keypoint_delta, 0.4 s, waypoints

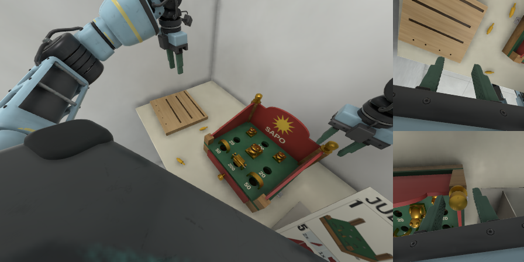R 412 342 212, 0 100 0, 68 0 -73, 47. L -81 251 517, 0 100 0, 63 0 -78, 47. Base. Camera 555, 0 78 62, 100 0 0

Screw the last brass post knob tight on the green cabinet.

R499469496503500502504499503 B500500500
